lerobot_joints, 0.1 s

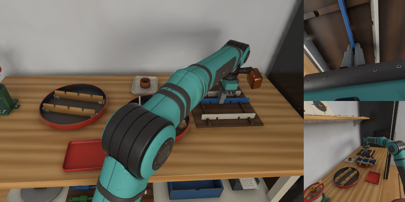R joints 34 26 71 0 83 49, 769 -472 905, 0 1 -100, 99 12 0, 5. Camera 42 -203 1475, 77 4 -63, 6 -100 2
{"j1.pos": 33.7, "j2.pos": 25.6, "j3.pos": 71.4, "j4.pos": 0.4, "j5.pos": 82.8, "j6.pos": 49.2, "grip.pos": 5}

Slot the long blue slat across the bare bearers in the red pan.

{"j1.pos": 33.7, "j2.pos": 25.6, "j3.pos": 70.6, "j4.pos": 0.4, "j5.pos": 83.7, "j6.pos": 49.2, "grip.pos": 0}
